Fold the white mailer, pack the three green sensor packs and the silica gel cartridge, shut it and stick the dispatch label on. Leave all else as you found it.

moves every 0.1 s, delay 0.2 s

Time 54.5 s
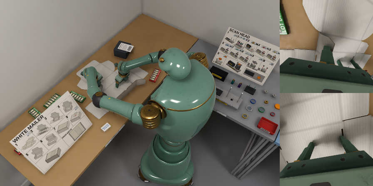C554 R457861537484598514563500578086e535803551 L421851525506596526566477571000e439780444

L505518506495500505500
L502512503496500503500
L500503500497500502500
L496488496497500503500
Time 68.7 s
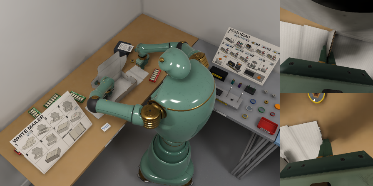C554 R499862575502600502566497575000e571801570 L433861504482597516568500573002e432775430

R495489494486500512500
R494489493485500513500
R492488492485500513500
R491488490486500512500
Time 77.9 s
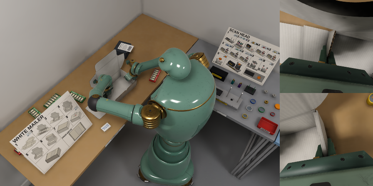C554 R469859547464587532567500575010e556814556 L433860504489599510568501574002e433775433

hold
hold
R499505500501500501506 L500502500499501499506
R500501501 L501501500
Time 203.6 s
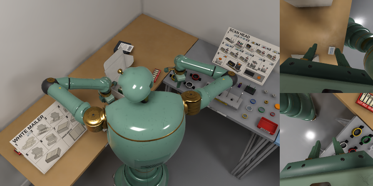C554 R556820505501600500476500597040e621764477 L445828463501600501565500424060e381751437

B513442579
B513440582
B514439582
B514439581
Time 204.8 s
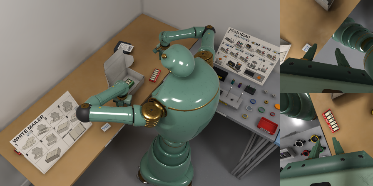C554 R534820559500600500423500564040e604764573 L470828460500600501597500477060e432751400

B502488515
hold
hold
hold
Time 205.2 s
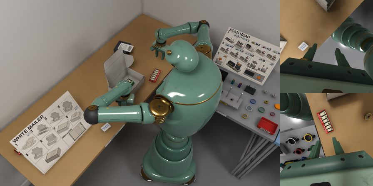C554 R530820564500600500419500558040e600764581 L472828460500600501599500484060e437751399

hold
hold
hold
hold
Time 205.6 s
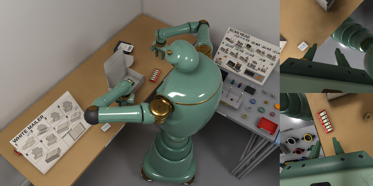C554 R530820564500600500419500559040e600764581 L472828460500600501599500484060e437751399

L488506493500507500500
L475513487500513500500
L467517482500517500500
L464519481500519501500
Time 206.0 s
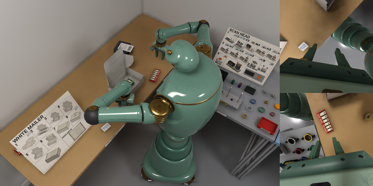C554 R530820564500600500419500559040e600764581 L469830459500600501598500478060e438753394

L464519481500520501500
L463519481500520501500
L463518481500520501500
L464518481500519501500
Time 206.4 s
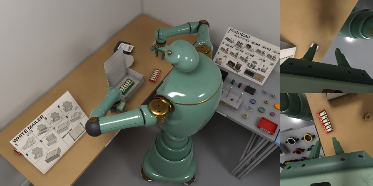C554 R530820563500600500419500559040e600764581 L454838452500600501588500452060e441758382

L468517483500517501500
L473514486500515501500
L484509492500509501500
hold
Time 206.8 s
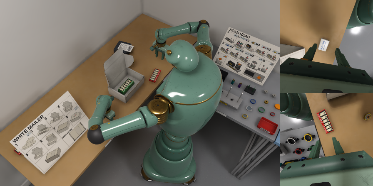C554 R530820563500600500419500559040e600764581 L439845445500600501573501431060e443761377

hold
L500500500
L500500500
hold
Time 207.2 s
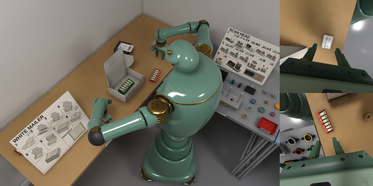C554 R530820564500600500419500559040e600764581 L437847444499600501569501428060e443762376

L501502500
L502517500
L503532500
L503534499
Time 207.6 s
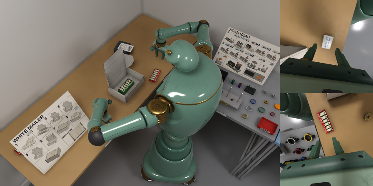C554 R530820563500600500419500559040e600764581 L437850444499600501569501428060e443763377

L502526499
L501514499
hold
hold
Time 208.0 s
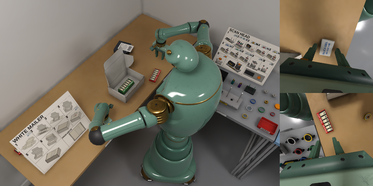C554 R530820563500600500419500559040e600764581 L438861444500600501569501428060e443768380

L500499500500499500472
hold
hold
hold
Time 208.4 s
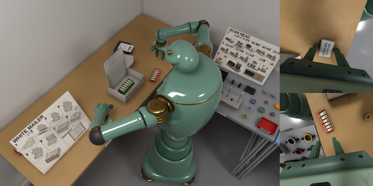C554 R530820563500600500419500559040e600764581 L438861444499600501570501428039e443768380

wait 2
L500480501500500500490e500489495
L502462504e500481492
L509456516500499500500e496479504
L517462530500497500500
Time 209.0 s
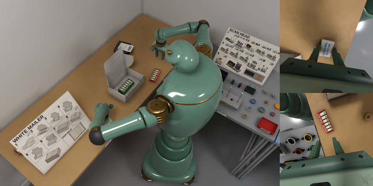C554 R530820564500600500419500559040e600764581 L437856444499600501570502428039e443764379

L523471542500496499500
L526478548500495499500
L527482549500495500500
L527482549500495500500
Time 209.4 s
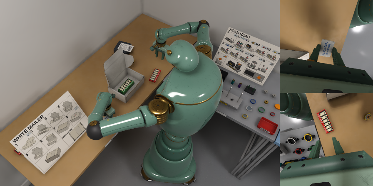C554 R530820564500600500419500559040e600764581 L445842457499600501573501431039e439759391

L527483549500496500500
L527484551500496499500
L526488552501496499500
L525492552501497500500
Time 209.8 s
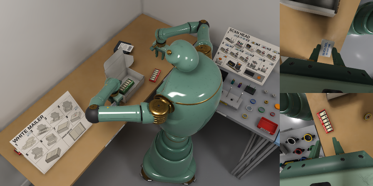C554 R530820563500600500419500559040e600764581 L457835477499600500577501436039e437756413

L522499552
L518504555
L512509556
L506510556
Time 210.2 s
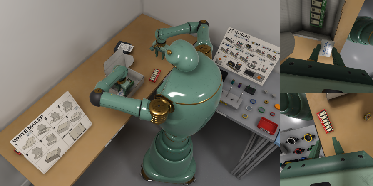C554 R530820563500600500419500559040e600764581 L467833499499600500579501439039e443756436

L503510551
L502508543
L500506525
L499504509
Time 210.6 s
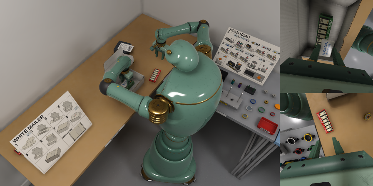C554 R530820564500600500419500559040e600764581 L470837521499600500579501439039e454762454

hold
hold
hold
hold
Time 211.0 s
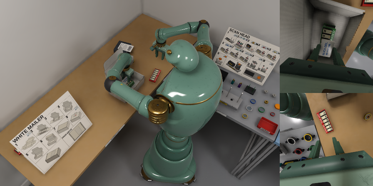C554 R530820563500600500419500559040e600764581 L470838525499600501579502439039e455763456

L500516499
L500531499
L500533499
L500523500500500500515e505511503
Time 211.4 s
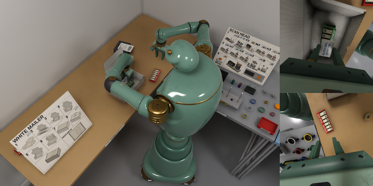C554 R530820563500600500419500559040e600764581 L471842525499600501579501439039e456768456

L501512500
L500503500
hold
hold
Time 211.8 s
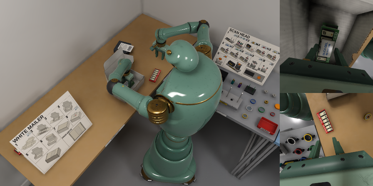C554 R530820564500600500419500559040e600764581 L471850525499600501579501439054e458771457

hold
R489496504501500501507 L500484498500498500500
R478492509501500502515 L500471497501496500493
R471490512502500502500 L501473493501491499500
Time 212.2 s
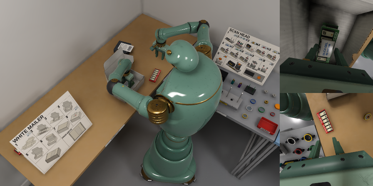C554 R528819564500600501419499559042e599764581 L471848525499600501580501440054e457769457

R469490513502499503508 L502484488501485497494
R469490513502499503500 L503491486501482496500
R469490513502500503507 L502494486501482496494
R469489513502500503500 L502495487501482497500
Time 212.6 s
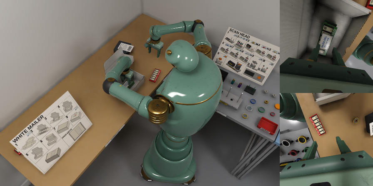C554 R516815570497600503419496558063e589765582 L471841521502600503590500456041e452763452

R469489513502500503508 L502496487501482497495
R468489514503500503500 L503496486501481496500
R468490514503500503508 L502495486501481496494
R469489513502499503500 L502495486501482497500
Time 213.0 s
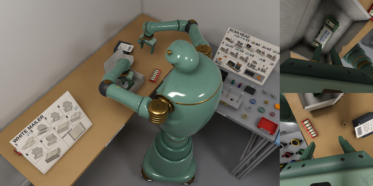C554 R503811576493600505419491558078e578764582 L472839515505600506598496481030e448760446

R469489513502499504508 L502496487502482497494
R469489513502500504500 L502496487502482497500
R469490513502500503508 L501496487501482496495
R468489513503500503500 L500496487501482496500
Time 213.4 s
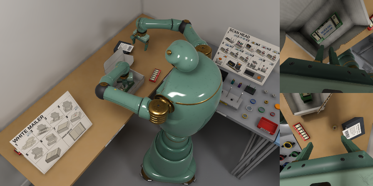C554 R490807581489599507419487557094e567764580 L472837510508599510599491508018e444758439

R468489512503500503506 L499497488502482497497
R467490506502500503500 L498497489502482497500
R466492499502499503500 L497497489502482497500
R467494489 L494498489502482498500
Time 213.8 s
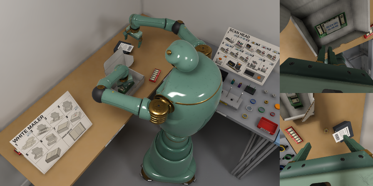C554 R476803586486599510419483557108e555762576 L472836505509598515593486533010e441756432

R470497480 L493499490503481498497
R475499473 L492500492503482498500
R478500470 L490500492503482499495e497495487
R479500469 L489500492503482499500
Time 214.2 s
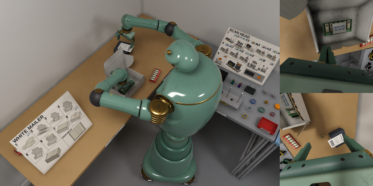C554 R464801579485598511419481556108e543761570 L469836501508597521581481556003e439755426

R479501468 L488501493503482499500
R479502469 L490508493502485499500
R480504471499500499500 L492514495502488499500
R483507479 L496515497501493499500
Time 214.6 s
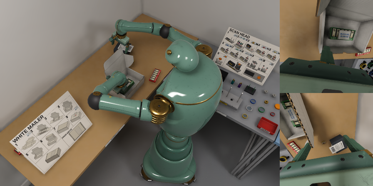C554 R455802566485598511419481556108e534760563 L464837498503596527564477573000e438754421

R486509486499500499500 L499512499
R493507493 L501508500
R498503497 L501505500
L500503500
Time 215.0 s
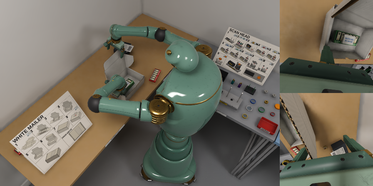C554 R449805560487599509419484556108e528761556 L463842498503596528559476577000e438758420

hold
hold
hold
hold
R500502501
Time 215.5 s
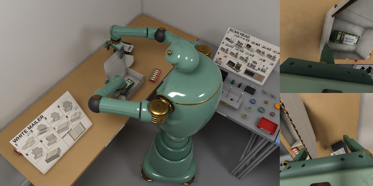C554 R449805559486599510419483556108e528761557 L463842498503596528559476577000e438758420

R499506502500501500500
R500509501
R502508499
R504507498
R505505497
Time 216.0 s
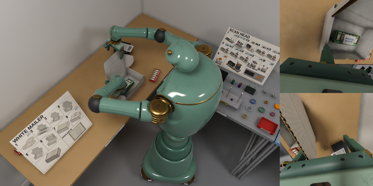C554 R449808560486599510419483557108e528763557 L463842498503596528559476577000e438758420

R508504494
R511505492501500501500
R514506491502500503500
R515509491503500504500
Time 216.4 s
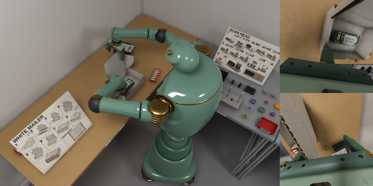C554 R451809558486599510420483557108e531764560 L463842498503596528559476577000e438758420

R514512491504500505500
R513517492505500506500
R510521493505500507500 L500503500500500500500
R507523495506500507500
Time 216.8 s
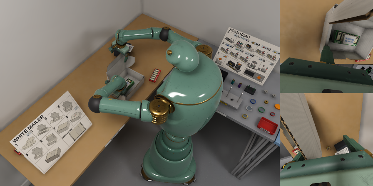C554 R457809554480597514421476556108e538766565 L463842498503596528559476577000e438758420

R504520497506499508500
R503520498506499508500
R501521500506500508500
R498520502505500507500
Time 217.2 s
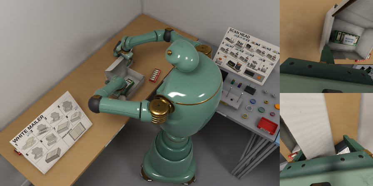C554 R460817552470593521424464554108e544772568 L463842498503596529559475577000e438758420

R495519503504500506500
R494516504504500506500
R496511503503500504500
R499503501
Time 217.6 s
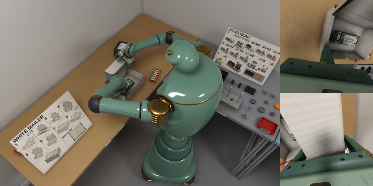C554 R459824553462588527428453551108e546778568 L463842498503596528559475577000e438758420

R503490498499500498500
R506477496497500495500
R504469497495500493500
R502466501494500491500 L500500499
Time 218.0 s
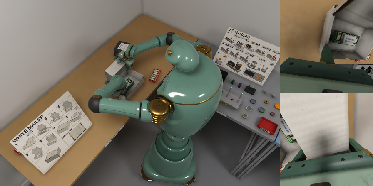C554 R459823552462588527428453551108e546776568 L463842498503596528559475577000e438758420

R504463510494500491500 L496488495499501499500
R510465520495500493500 L490473488498502496500
R521476533497500495500 L482467475497503492500
R530490540497501496495 L476471466496503489500
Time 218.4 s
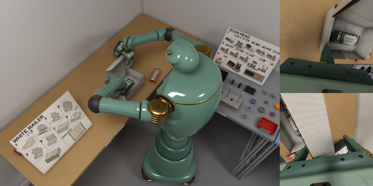C554 R461809555472594520423466554108e545766570 L461839496504596527559476577000e438755416

R533499539497506495500 L467473470494503488500
R533501533496511494486 L461471482494503488500
R528503523495516493500 L457471498495503489500
R523503515495518493490 L457473510496503491500
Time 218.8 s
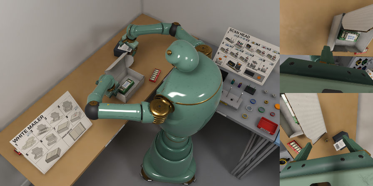C554 R473805570479596516424473560094e556763576 L450827485519596520558473576000e437750404

R520503509496518493500 L461476515497503492500
R519503507496518493491 L468480514497502494500
R518504506495518494500 L481488508
R516503505495518494490
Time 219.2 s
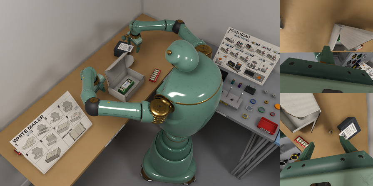C554 R483806576492599513440485578075e559760578 L433817489532594513558470576000e437750415

R515503503495518494500
R512503503495518495491
R510503503494518496500 L500500500
R508504502494518496490
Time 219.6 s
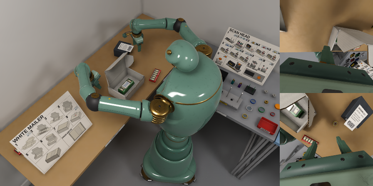C554 R489808578502600506462495592056e560758578 L430815490533594512558470576000e438749417

R506504501494518496500
R505504500493518497491
R503503499493518497500
R501504499493518497491
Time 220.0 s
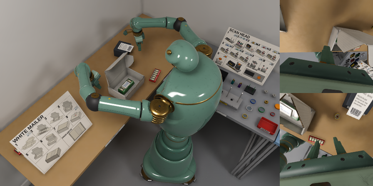C554 R492810579508600496487505599037e560757578 L429815491532594512558470576000e438749417

R499504498493518498500
R498504498493518499491
R497504498493518499500
R496504498492518499491
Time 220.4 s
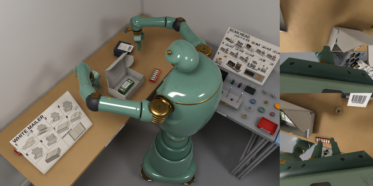C554 R492811578509598483514515598019e560757578 L429815491532594512558470576000e438749417

R496504497492518499500
R496503498493518499491
R496503498493518498500
R497503498493517499500
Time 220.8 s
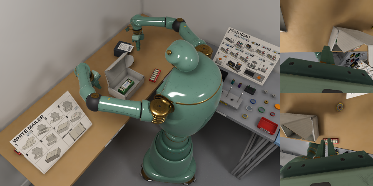C554 R491813577504596471538526589000e559759578 L429815491532594512558470576000e438749417

R498503499496511500500
hold
R500499499
hold
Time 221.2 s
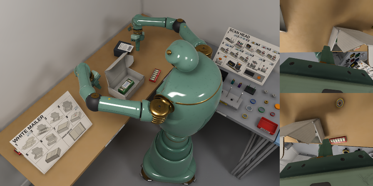C554 R489815577499593463555531577000e560760578 L429815491532594512558470576000e438749417

R499499499 L500499501
R490499496500500499500 L501499512500499500500
R479499491500501499500 L502499523
R472499489 L502499529500498500500
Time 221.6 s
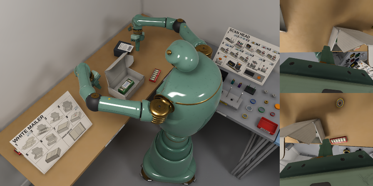C554 R489815577499593463555531577000e558760577 L429815491532594512557470576000e438750418

R473499488500501500500 L503499529e506507528
R478498484 L508499526500499500500e506510523
R484499480 L513499522e505510518
R492499481 L514499513e502506508
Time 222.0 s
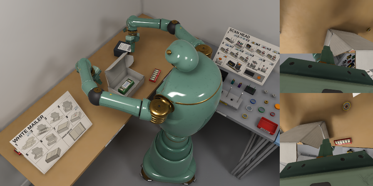C554 R478814572499593463557531576000e547760572 L431814503532594512556470578000e441752430

R500499484 L513499505500500500500
R505499485 L515500501
R506501483500499501500 L516501501501501500500
R506504482500498501500 L518504501501502500500
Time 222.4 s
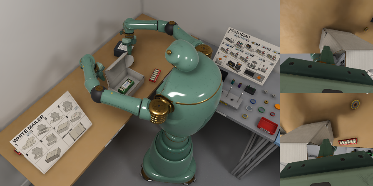C554 R475814565499593463557531576000e548760572 L436814508533594512556471578000e441754431

R506507481499497501500 L519507501501503500500
R506511482499496501500 L519512501501504501500
R507516483500496501500 L519516500502504501500
R509519486500496502500 L517518497502505500500
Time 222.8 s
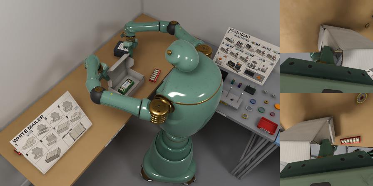C554 R477816558499593463554532578000e551761574 L444816508533594513558470575000e441755430

R510519489500495502500 L514519495502505500500
R509519492500494502500 L510519495502505501500
R507517494500494503500 L508518495502505501500
R507517494501495505500 L508516495504505503500
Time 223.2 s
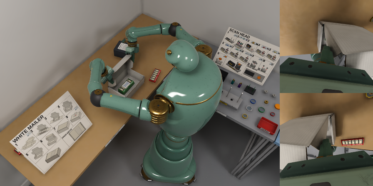C554 R481824552499593463548533582000e554766575 L450824507533594513563468570000e440759427

R506514495504497507500 L507514496505504506500
R507515496507498509500 L506514496507502510500
R506515496508499511500 L505514496508501512500
R505514497509500513500 L505514496508500513500
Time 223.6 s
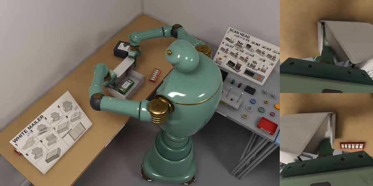C554 R483830550493594467540533586000e560770576 L453830505528595517570468564000e439762423

R504513497509501513500 L504514497508500513500
R504513498508501512500 L503513497508500512500
R504512499508500511500 L503513496508500511500e499503490
R503512502507500510500 L501512496507500510500e499503489
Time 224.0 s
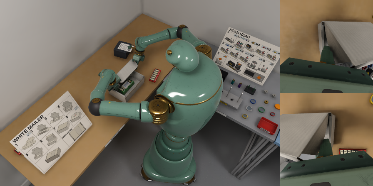C554 R485835549475595480534528590000e570774578 L455835504510595531576473559000e438763416

R503510503507500510500 L499511495506500510500e500507490
R503509503506500509500 L498510496505499509500
R503507501505500508500 L499509497505499508500
R501504500 L500509499504500505500
